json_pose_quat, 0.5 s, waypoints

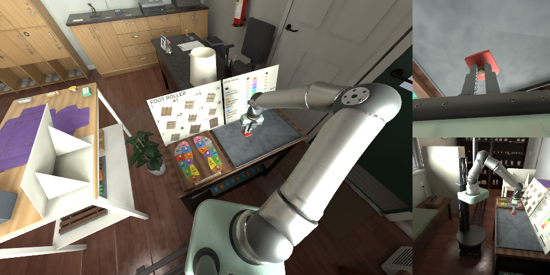R 551 9 93, 0 0 -100, 29 -96 0, 11. Base. Head 10 54. Camera 5 162 734, 58 10 -81, 17 -99 0
{"arm": {"position": [0.551, 0.009, 0.093], "rotation": [0.001, -0.989, -0.146, 0.000], "gripper": 0.011}, "base": [0.000, 0.000, 0.000], "head": [0.169, 0.943]}

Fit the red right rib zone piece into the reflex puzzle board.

{"arm": {"position": [0.507, 0.105, 0.093], "rotation": [0.002, -0.966, 0.259, 0.000], "gripper": 0.000}, "base": [0.000, 0.001, 0.000]}
